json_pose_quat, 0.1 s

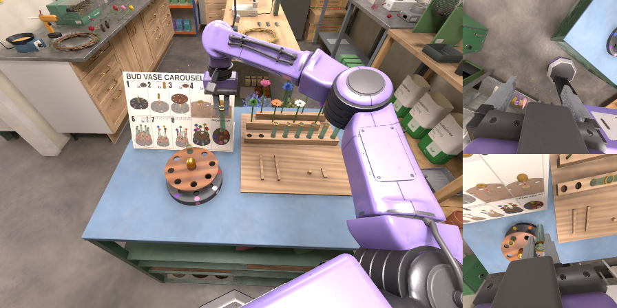R 623 -205 230, 0 0 -100, -41 -91 0, 19. L 374 453 443, 0 0 -100, 0 -100 0, 94. Base. Head -23 50. Camera 122 -30 635, 60 -25 -76, -38 -92 0
{"right": {"position": [0.623, -0.205, 0.230], "rotation": [0.001, -0.977, 0.212, 0.000], "gripper": 0.019}, "left": {"position": [0.374, 0.453, 0.443], "rotation": [0.001, -1.000, 0.000, 0.000], "gripper": 0.094}, "base": [0.000, 0.000, 0.000], "head": [-0.393, 0.867]}

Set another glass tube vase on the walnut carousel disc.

{"right": {"position": [0.618, -0.130, 0.237], "rotation": [0.003, -0.977, 0.212, -0.001], "gripper": 0.014}, "left": {"rotation": [0.000, -1.000, 0.000, 0.000]}}
